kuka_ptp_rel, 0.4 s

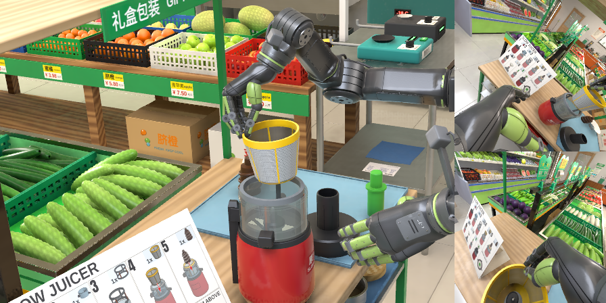R joints 88 19 -51 87 59 -98 69, 561 -28 373, -3 36 -93, 99 -11 -7, 0, tips 15 41 123, 21 52 126, 3 53 124, -13 46 121, -27 49 109. L joints 8 51 46 134 97 -97 86, 333 285 346, 15 -88 -45, -89 -32 32, 96, tips 15 12 123, 21 -106 124, 4 -106 125, -13 -107 122, -28 -104 102. Torso joints 471. Base. Camera 453 1290 905, 10 -91 -40, -99 -8 -6

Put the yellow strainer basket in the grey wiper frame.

R: PTP_REL {A1 -2.88, A2 2.38, A3 -0.03, A4 5.26, A5 -2.82, A6 2.99, A7 1.43}
